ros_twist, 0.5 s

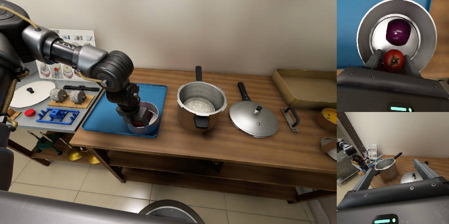R 395 -393 276, 71 70 -7, 70 -71 -8, 110. L 457 181 37, 18 -3 -98, -22 -98 -1, 62. Base. Head 8 49. Camera 127 10 519, 65 9 -76, 13 -99 0

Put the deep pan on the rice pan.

right_twist: {linear: {x: 0.000, y: 0.000, z: 0.000}, angular: {x: 0.00, y: 0.00, z: 0.00}}
right_gripper: {position: 0.110}
left_twist: {linear: {x: 0.002, y: 0.004, z: 0.114}, angular: {x: 0.00, y: 0.00, z: 0.00}}
left_gripper: {position: 0.022}
cmd_vel: {linear: {x: 0.000, y: 0.000}, angular: {z: 0.000}}
head: {pan: 0.00, tilt: 0.00}
